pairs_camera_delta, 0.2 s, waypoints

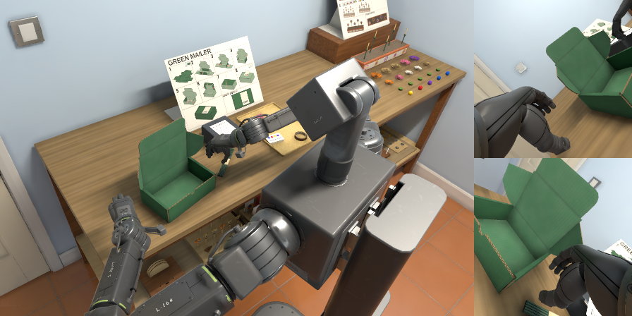R -70 0 1290, -21 67 71, -89 -43 15, 38, tips 12 14 104, 18 65 105, 3 65 105, -11 64 102, -23 67 92. L -311 159 1063, -25 33 91, 32 92 -24, 53, tips 12 -6 104, 18 -73 105, 3 -72 105, -10 -72 103, -23 -74 92. Base. Camera 1770, 5 -74 -67

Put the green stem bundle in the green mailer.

R: position x=+22 y=-9 z=+52 rotation rx=-1.8 ry=-1.8 rz=-7.8 grip=+1 thumb thumb_x=+0 thumb_y=+0 thumb_z=+0 index index_x=+0 index_y=+0 index_z=+0 middle middle_x=+0 middle_y=+0 middle_z=+0 ring ring_x=+0 ring_y=+0 ring_z=+0 little little_x=-1 little_y=+0 little_z=+0 | L: position x=+0 y=+0 z=+0 rotation rx=-0.1 ry=-0.1 rz=+0.0 grip=+1 thumb thumb_x=+0 thumb_y=+0 thumb_z=+0 index index_x=+0 index_y=-1 index_z=-1 middle middle_x=+0 middle_y=+0 middle_z=+0 ring ring_x=+0 ring_y=+0 ring_z=+0 | base forward=+0 left=+0 turn_left=+0.0
